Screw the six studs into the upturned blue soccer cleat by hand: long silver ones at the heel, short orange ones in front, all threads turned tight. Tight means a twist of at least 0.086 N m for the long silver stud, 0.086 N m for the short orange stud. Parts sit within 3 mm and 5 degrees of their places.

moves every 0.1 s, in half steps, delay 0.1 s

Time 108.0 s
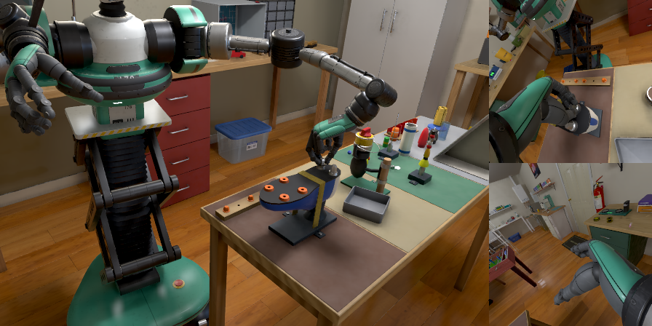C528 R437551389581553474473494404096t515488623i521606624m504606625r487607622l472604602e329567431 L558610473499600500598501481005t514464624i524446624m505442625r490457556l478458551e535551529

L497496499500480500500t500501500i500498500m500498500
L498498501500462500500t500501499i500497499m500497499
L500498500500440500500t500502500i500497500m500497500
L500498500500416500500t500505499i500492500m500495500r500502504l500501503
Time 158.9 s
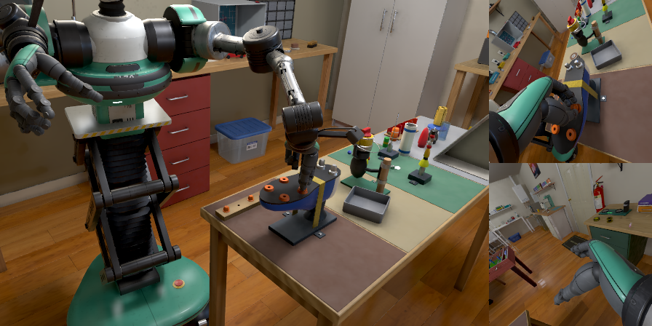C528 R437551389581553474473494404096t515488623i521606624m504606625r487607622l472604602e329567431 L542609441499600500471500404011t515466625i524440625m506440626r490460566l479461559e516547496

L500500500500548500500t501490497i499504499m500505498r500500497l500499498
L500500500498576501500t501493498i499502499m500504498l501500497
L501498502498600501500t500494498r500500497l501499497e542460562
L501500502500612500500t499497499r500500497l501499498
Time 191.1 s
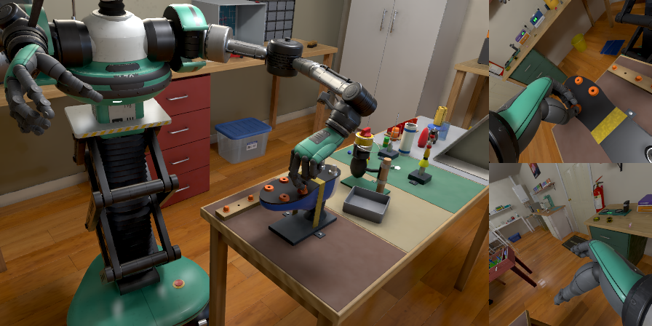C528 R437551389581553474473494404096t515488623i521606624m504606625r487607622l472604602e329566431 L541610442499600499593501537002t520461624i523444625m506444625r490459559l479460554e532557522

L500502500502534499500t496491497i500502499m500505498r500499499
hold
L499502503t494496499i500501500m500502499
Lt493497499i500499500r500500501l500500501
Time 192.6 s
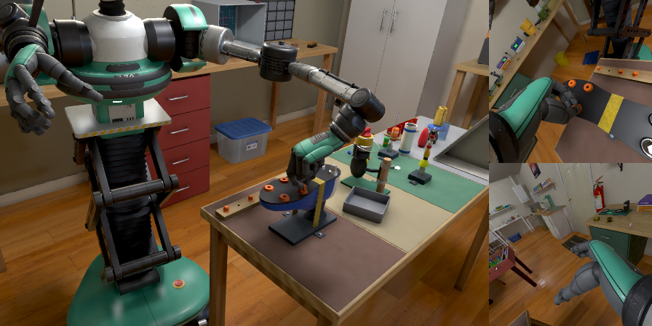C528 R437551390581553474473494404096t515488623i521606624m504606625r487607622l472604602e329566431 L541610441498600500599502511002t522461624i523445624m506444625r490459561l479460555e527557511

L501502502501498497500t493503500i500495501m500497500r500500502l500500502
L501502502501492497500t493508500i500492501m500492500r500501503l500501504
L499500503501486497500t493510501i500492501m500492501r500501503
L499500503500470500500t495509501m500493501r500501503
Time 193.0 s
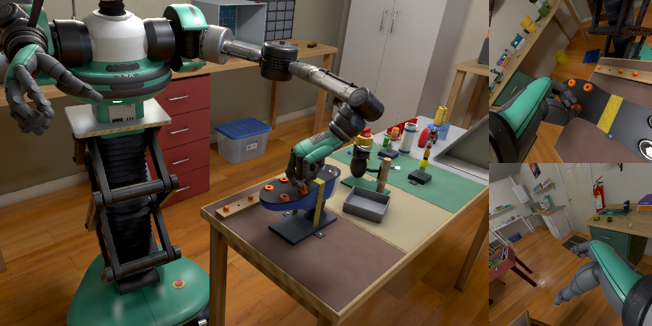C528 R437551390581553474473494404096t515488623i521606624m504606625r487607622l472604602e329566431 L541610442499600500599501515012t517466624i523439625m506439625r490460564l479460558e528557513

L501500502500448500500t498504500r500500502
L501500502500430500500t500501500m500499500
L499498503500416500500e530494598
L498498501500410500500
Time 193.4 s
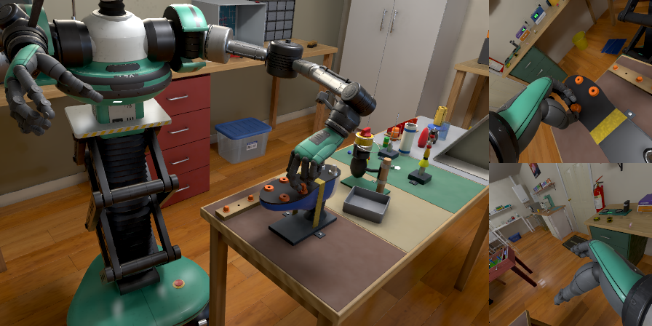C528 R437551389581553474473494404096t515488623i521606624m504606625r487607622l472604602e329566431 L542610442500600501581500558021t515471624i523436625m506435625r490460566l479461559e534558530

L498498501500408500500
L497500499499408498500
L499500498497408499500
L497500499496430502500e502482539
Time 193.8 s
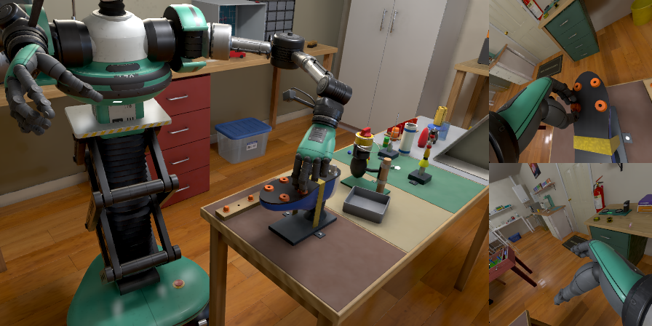C528 R437551390581553474473494404096t515488623i521606624m504606625r487607622l472604602e329567431 L541610442500600501536499593021t515471624i523436625m506435625r490460566l479461559e536556543

L498498501498466501500
hold
hold
hold
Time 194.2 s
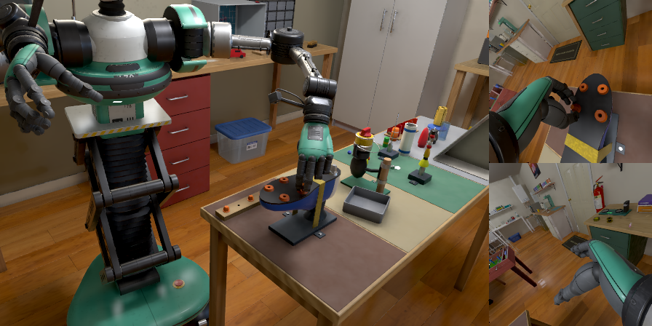C528 R437551390581553474473494404096t515488623i521606624m504606625r487607622l472604602e329567431 L541610442500600500513500599021t515471624i523436625m506435625r490460566l479461559e537554548

L500500500
Lt500496500i500503500m500503500
L500502500t500495500i500505500m500505500
Lt500495500
L500502500500504500500t500495500i500505500m500505500
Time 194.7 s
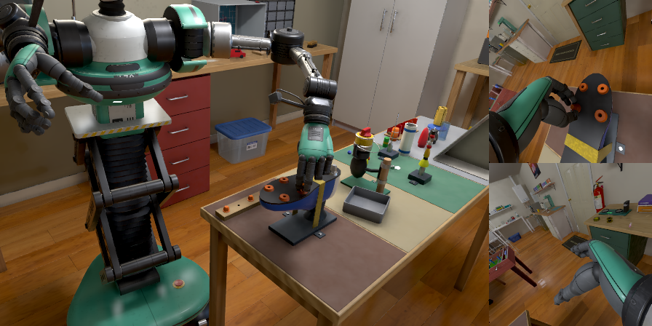C528 R437551390581553474473494404096t515488623i521606624m504606625r487607622l472604602e329567431 L541610442500600500514500599013t515467624i523440625m506439625r490460566l479461559e537554548

L500500500500510500500t500498500i500502500m500502500
L500500500500520500500t501492497i500504498m500504498r500500499
L500500500500532500500t501484494i499507497m500507496r500500497l501500497
L501500502501552502500t502482493i499508497m500508496
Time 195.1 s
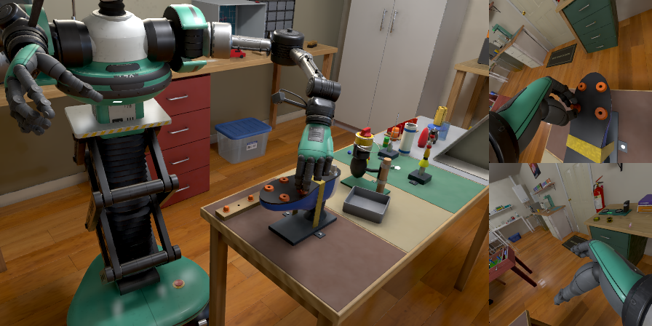C528 R437551390581553474473494404096t515488623i521606624m504606625r487607622l472604602e329567431 L541611442500600500527500596007t516464624i524443624m506441625r490460565l479461559e537555546

L500498500501564502500t501483494m500508497r500500497
L498498501498560501500m500509496r500500497l501500498
L498498501498552501500t498485494l500500498
L498500501500562500500r500500497l500500498
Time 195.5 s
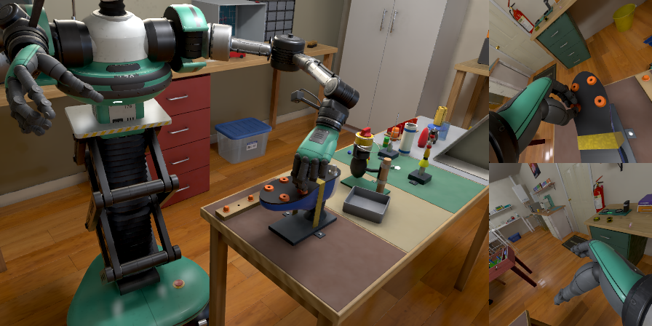C528 R437551389581553474473494404096t515488623i521606624m504606625r487607622l472604602e329567431 L542611442499600500564501577004t519462623i524443625m506442625r490460561l479461555e536557538

L498500501499574498500t497483493i498508497m499509496r500500497l500500498e485502421
L498500501499576498500t496480492i498510496m499510495l500499498
L500500500500572500500t495478490i497511495m499511494r500499498l500499498
L500500500502564499500r500499498l500499498
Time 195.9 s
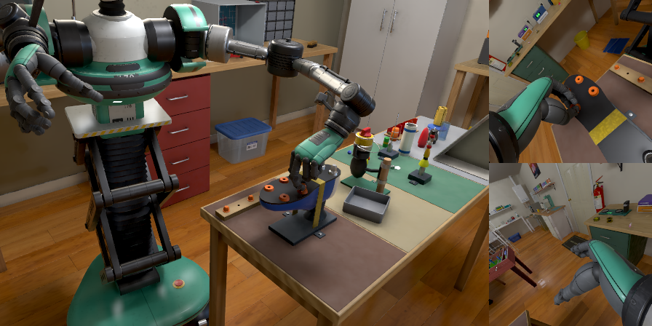C528 R437551390581553474473494404096t515488623i521606624m504606625r487607622l472604602e329566431 L542610442499600499591501541001t521460623i524445624m505443624r490460559l479460553e533558526

L498498501502554499500t493481491i498509496
L498498501501532497500t497481491m501509495r499499499l500499499
Lt496480491i498511496m501510495l500499499
hold
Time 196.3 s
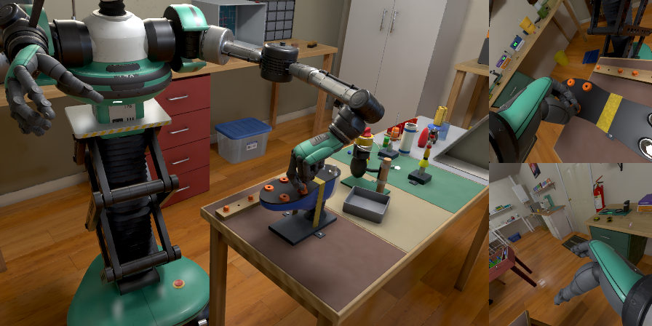C528 R437551389581553474473494404096t515488623i521606624m504606625r487607622l472604602e329567431 L542611441499600500599501511000t524458622i523445624m504445624r490459557l478459551e527558512

Li498511496r500498499
L498498501500500500500
hold
hold
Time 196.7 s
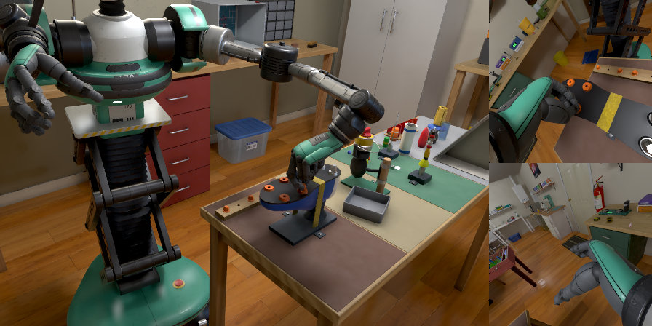C528 R437551389581553474473494404096t515488623i521606624m504606625r487607622l472604602e329566431 L542610442498600499599502511000t524458622i524445624m504446624r490457556l478458551e527558512

hold
L498498501501498497500t496485494i498509497m501508496
L498498501501496497500t498494498i499503499m501503499
L499498503502490499500t500501500i500499500m500499500
L499498503502480499500i500499500m499498500
L499498503502460499500t499501500i500498500m499497500
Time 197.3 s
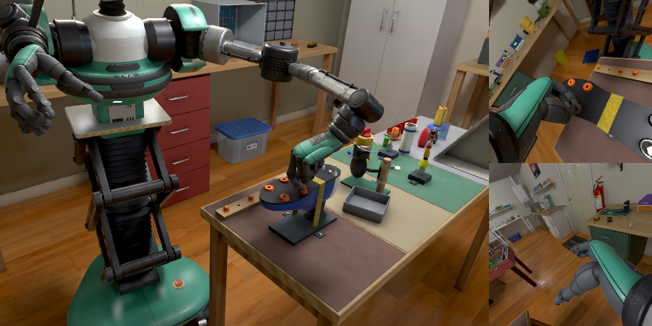C528 R437551389581553474473494404096t515488623i521606624m504606625r487607622l472604602e329566431 L541610441499600500599501513000t525459623i524444625m505446624r490457556l478458551e528558513

L501500502501438497500t499501500i500497500m500497500
L501500502499422498500t498505500i500494500m500494500r500500501l500500501
L501500502500412500500t494509501i500493501m501493501r500502504l500501504e528492599
L498500501500408500500t493510501m501494501r500501503l500501503
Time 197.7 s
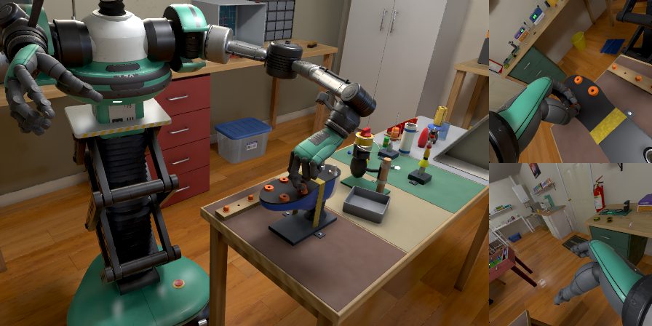C528 R437551390581553474473494404096t515488623i521606624m504606625r487607622l472604602e329566431 L541610442500600501582500557007t523463623i524440625m504441624r490457556l478458551e535558532

L498500501500406500500t494506501m502497501r500502506l501502505
L498500501497406499500t496503501m501498500l500500503
L500498500497414499500m501499500r500500504l500500503
L497498499498446501500r500500502l500500502
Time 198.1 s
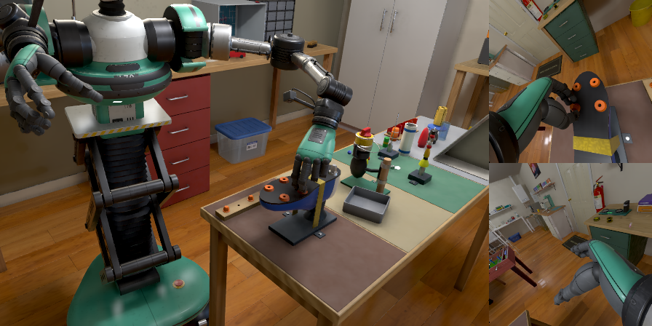C528 R437551389581553474473494404096t515488623i521606624m504606625r487607622l472604602e329567431 L541611442500600501536499593019t516470624i524436625m506436625r490460562l478460556e536556544

L499498498498478501500r500500502
Lr500500502
Li500499500r500500502l501500501
Lt500497500i500503500m500502500l501501502
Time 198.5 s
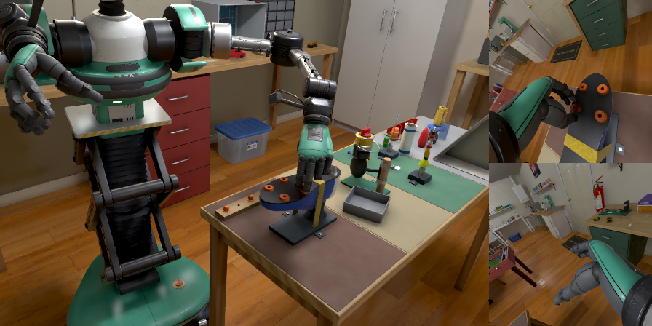C528 R437551389581553474473494404096t515488623i521606624m504606625r487607622l472604602e329567431 L541610441500600500513500599020t515471624i524436625m506435625r490459565l478460558e537555548

Lt500495500i500505500m500504500
L500502500
L500502500502504499500t499495500i500506500m500504500
L500502500500510500500t499496500i500504500m500504500
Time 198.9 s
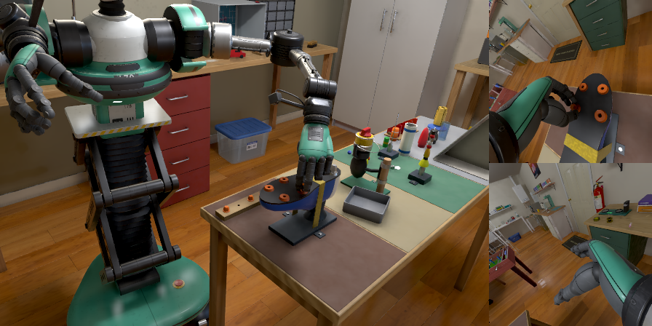C528 R437551390581553474473494404096t515488623i521606624m504606625r487607622l472604602e329567431 L541610442500600500513500599013t516467624i524440626m506439625r490460566l479461560e537555548

L500500500500518500500t500499500i500501500m500499500
L501500502500530500500t501491497i499504498m500503498r500500498l500499498e501498482
L501500502500546500500t502484494i498507497m500506497r500500497l501500497
L500500500500560500500t501483494i498508497m500508497l501500497
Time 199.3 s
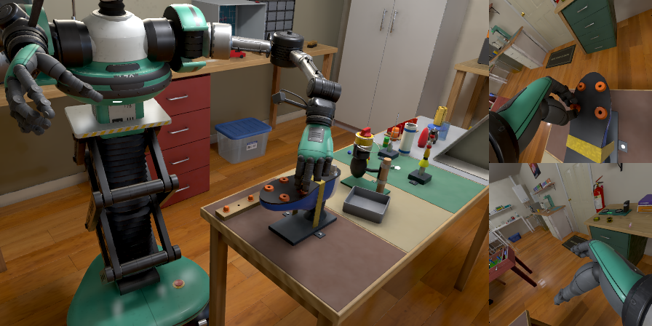C528 R437551390581553474473494404096t515488623i521606624m504606625r487607622l472604602e329566431 L541611442500600500526500597009t516465624i524443625m506440625r490460566l479461560e537556546

L500500500500564500500t501483493i498509496m499509496r500500497l501500497
L500498500500562500500t499483493r500500497
L500498500500556500500t498482493i499510497m500508497l500500498
L500498500500550500500i499511496r500500497l500500498
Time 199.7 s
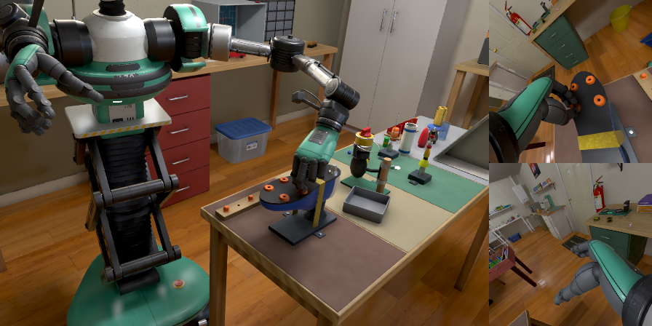C528 R437551389581553474473494404096t515488623i521606624m504606625r487607622l472604602e329566431 L542611442500600500568500574004t519462623i523443625m505442624r490460562l479461556e535558535

L498498501500540500500
L498498501500528500500t494481492i498512495m500507496r500500497l500499498
L498498501500514500500t494480491m500508496r500499497l500499498
Lt493479491
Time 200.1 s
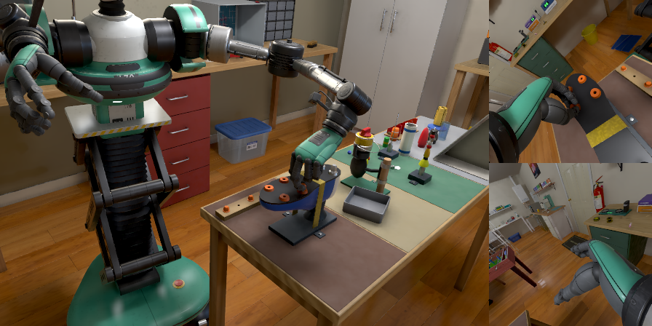C528 R437551389581553474473494404096t515488623i521606624m504606625r487607622l472604602e329566431 L542611442499600500583501555003t520462624i524444625m506443624r490460559l479460554e534559529

Lt493481492i497509497l500499499
Lt492482492i497508497m500507497r499499499l500499499
L500498500502502499500t492478490i497509496m500509496
L500498500502504499500t495467482i496516492m499515492r499498499
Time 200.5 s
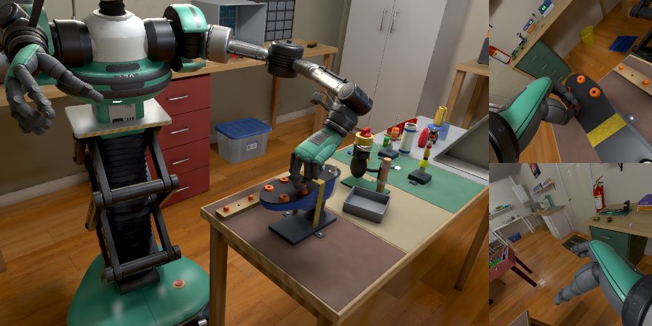C528 R437551390581553474473494404096t515488623i521606624m504606625r487607622l472604602e329566431 L541611442500600500584500554002t520461623i524445625m506443624r490458557l478459551e534559528

L500500500500506500500t496466481i496517492m499516491
L500500500500510500500t496465480i497517492m500518491
L502498495500516500500t497466481i498517492m503518491
L501498493500518500500i499515493m504518490
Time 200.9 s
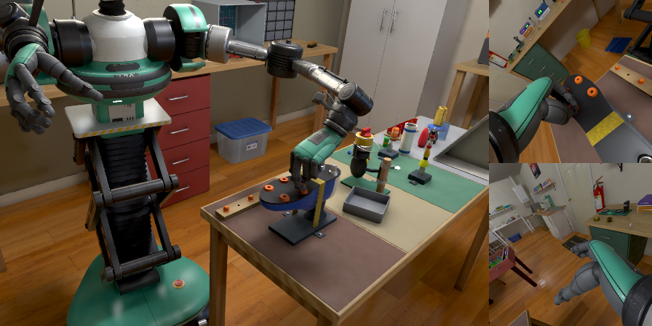C528 R437551390581553474473494404096t515488623i521606624m504606625r487607622l472604602e329566431 L542611443500600500587500549000t518459623i523450623m502443624r490457556l478459551e533559527

L498500496500516500500e494492478
L497500497500510500500t494466481m501520489l500499500
Li494514493m500519490
hold
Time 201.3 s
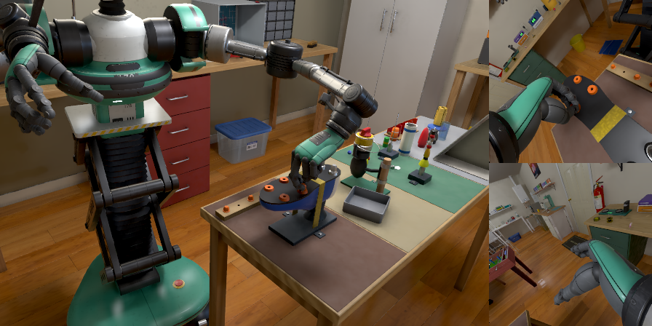C528 R437551390581553474473494404096t515488623i521606624m504606625r487607622l472604602e329566431 L542610442499600499591501541000t521459623i525450624m505442625r490457556l478458551e532558523

Lt491467481
Lt498475488i496511495m501517491
L498500496t497491497i499504499m501506498
L498496496t501500500i501500500m501499500
L499488498t500501500i501499500m500498500
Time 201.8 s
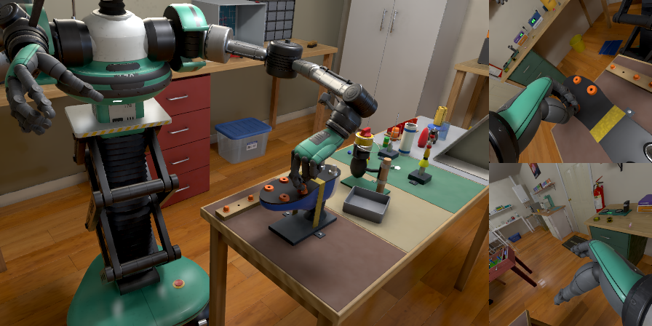C528 R437551390581553474473494404096t515488623i521606624m504606625r487607622l472604602e329566431 L542610442499600500591501540000t520460624i524449624m504443626r489457556l478458551e532558523

L499478498t500501499i501498499
L496464502500494500500t500502499i500497499m500497499
L494458511502486499500t498508500i501491500m500493500r500500503l500501501
L488456536502474499500t497514501i501484502m501487500r500502506l501503503
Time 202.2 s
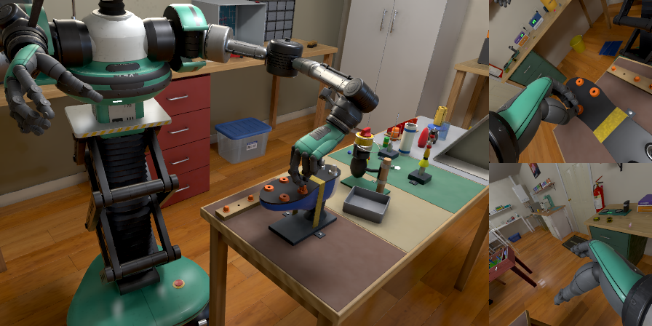C528 R437551389581553474473494404096t515488623i521606624m504606625r487607622l472604602e329566431 L541606442499600500591501541002t520461623i525447623m504440625r489457556l478458551e533557524

L478462561500464500500t496513501i500486501m501491500r500501504l501503505
L467476586500452500500t497508501i498491501m502496500r501503504l501502505
L458492599500444500500m501500500r501502504
L455510603501438502500t499501500r500501505l500500503
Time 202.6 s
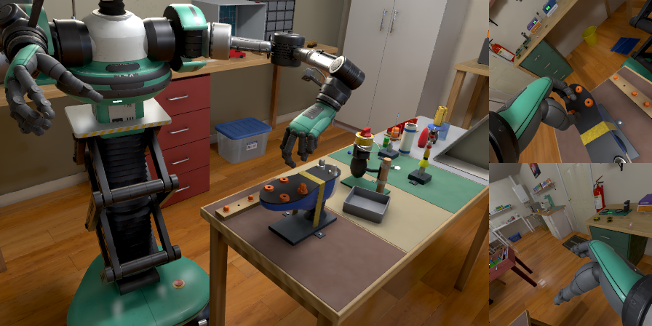C528 R437551389581553474473494404096t515488623i521606624m504606625r487607622l472604602e329566431 L536599456500600500575499567030t516475624i524431625m506430625r490460562l478461556e536554553

L455526598501438502500t499501500r500500502
L460546589501440502500r500499502
L464566579501440502500l501500501
L469582565501440502500e457492584
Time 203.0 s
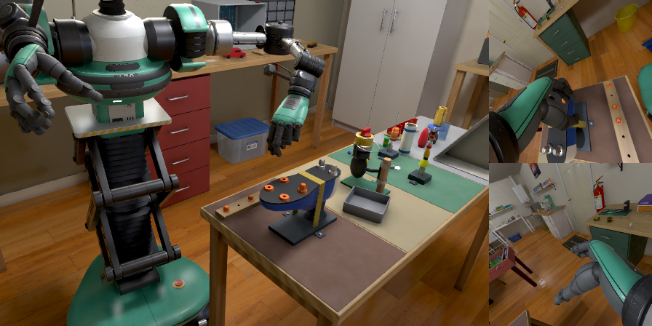C528 R437551390581553474473494404096t515488623i521606624m504606625r487607622l472604602e329566431 L529604473500600500543499590031t515476624i524431625m506430625r490460565l478461559e531552576

L474592554500440500500e466496560
L481594540500438500500e477498537
L485586529500440500500e492500515
L488578521501450502500
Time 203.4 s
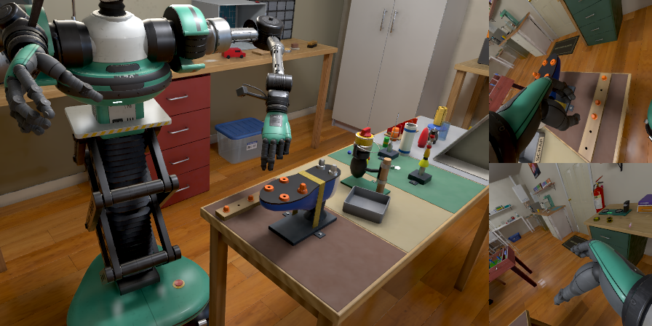C528 R437550390581553474473494404096t515488623i521606624m504606625r487607622l472604602e329566431 L523622485500600500501500600031t515476624i524431625m506430625r490459566l479461559e524551589

L493562510498460501500
L500542504499472498500
L501526502499484498500
L500512500500492500500
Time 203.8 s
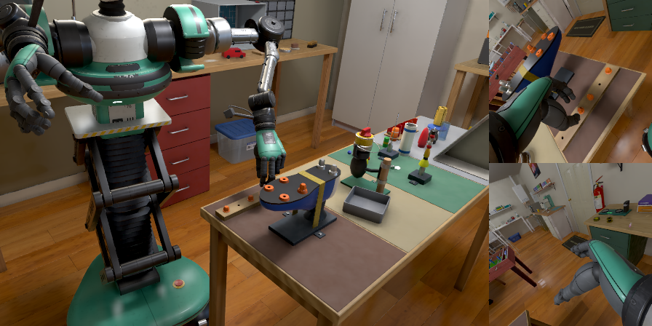C528 R437551389581553474473494404096t515488623i521606624m504606625r487607622l472604602e329567431 L522636488499600500470500595031t515476624i524431625m506430625r490459566l479461559e525553587

L500506500
L500504500
hold
hold
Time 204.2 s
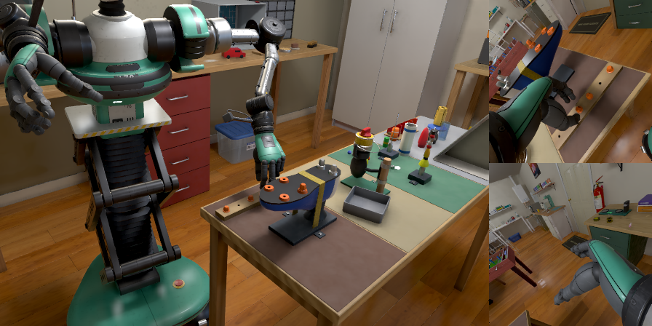C528 R437551390581553474473494404096t515488623i521606624m504606625r487607622l472604602e329567431 L521638488499600500468500595031t515476624i524431625m506430625r490459566l479461559e525553587

hold
L502514499t500495500i500504500m500505500
L502528499
L500532500t500495500i500504500
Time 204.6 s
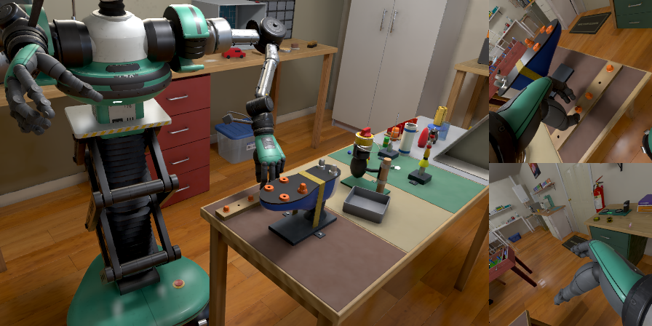C528 R437551390581553474473494404096t515488623i521606624m504606625r487607622l472604602e329567431 L522640487499600500468500595027t515474624i524432625m506432625r490459566l479461559e526553586

L500524500t500496500i500504500m500505500
L501516502t500496500i500504500m500505500
L501508502t500496500i500504500
Lt500496500i500505500m500505500
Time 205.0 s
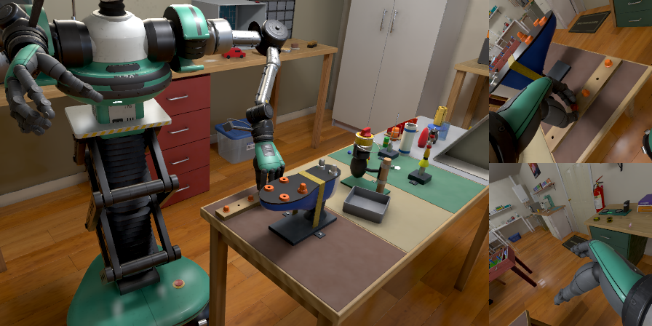C528 R437551389581553474473494404096t515488623i521606624m504606625r487607622l472604602e329567431 L522645488499600500468500595016t515469624i524437625m506438625r490459566l479461559e527554584

Lt500496500i500505500m500505500
Lt499496500i500505500m500505500
Li500504500m500499500
L500492500t500495498i500501499m500502498r500500499
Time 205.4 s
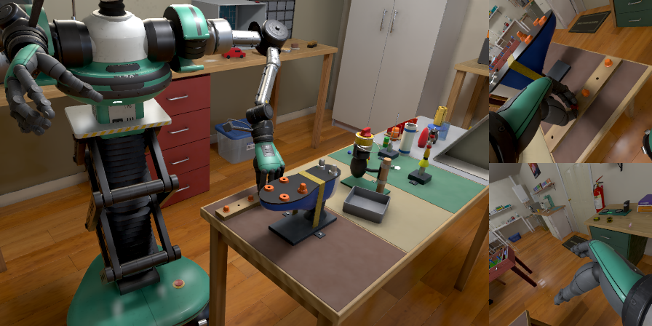C528 R437551389581553474473494404096t515488623i521606624m504606625r487607622l472604602e329567431 L522645487499600500468500595009t515466625i524443626m506442626r490459566l479461559e527554584

L500484500t501491497i499502499m500504498r500500497l500500498
L500472500t502489496i499503498m500507497
L500466500t501491497r500500497l501500497
L500474500t500491497i499505498r500500497
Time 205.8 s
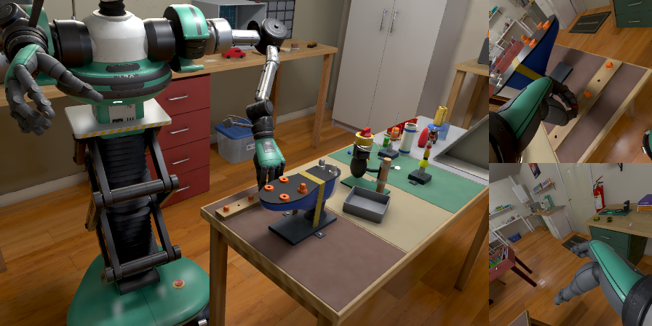C528 R437551390581553474473494404096t515488623i521606624m504606625r487607622l472604602e329567431 L522641488499600500468500595007t516464624i524443625m506442625r491460564l479461558e526554585

Ll501499497
Lr499500497
Lr499500497l500500498
L500498500l500500498
L499484498502492499500r500499497l500500498
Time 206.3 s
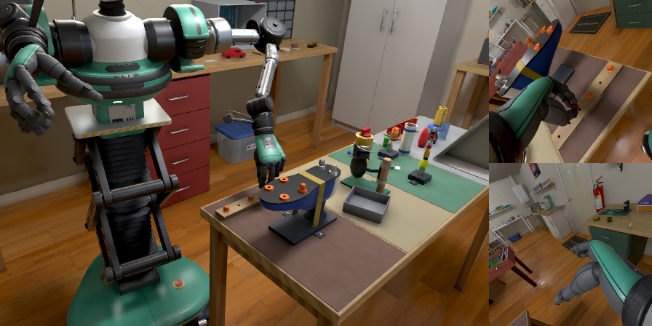C528 R437551390581553474473494404096t515488623i521606624m504606625r487607622l472604602e329567431 L522638488499600500468500595006t516464624i524443625m506442625r490460560l479460554e525553586

L501466497502484499500
L503448492499470498500
L506436484499458498500r500499498l500499499
L509426472499444498500t499490497m500507497
